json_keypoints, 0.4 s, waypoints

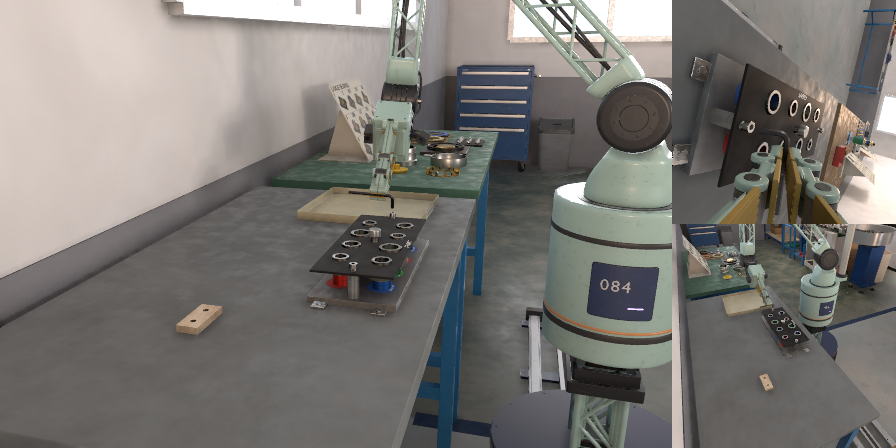R 217 -494 921, 88 8 -46, 45 11 89, 6. Base. Camera 1432 -188 1218, -91 -30 -29, -31 95 -1
{"arm": {"points": [111.0, -503.6, 975.9, 211.3, -495.8, 909.2, 222.9, -493.0, 931.8]}, "base": [0.0, 0.0, 0.000]}

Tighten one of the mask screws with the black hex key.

{"arm": {"points": [81.8, -489.1, 931.1, 198.7, -495.2, 902.8, 201.8, -494.7, 923.0]}, "base": [0.5, -0.1, 0.000]}
